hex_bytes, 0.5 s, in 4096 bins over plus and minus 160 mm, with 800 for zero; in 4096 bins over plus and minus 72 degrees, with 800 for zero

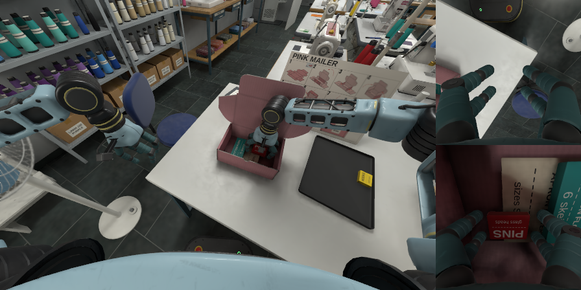R 178 504 354, 2 100 5, -92 0 39, 75, tips 19 -44 131, 19 48 131, -19 43 131, -19 -44 131. L -224 380 247, 18 98 -1, -98 18 6, 40, tips 19 28 131, 19 -28 131, -19 -27 131, -19 28 131. Base. Head 3 53. Camera 1331, 0 80 60, 100 0 0

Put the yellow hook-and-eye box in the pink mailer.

8417C24D58008007F15D68008008008007BE801800800800800800800800800800800800800A41800800800800800800800800800800800800800800800800800
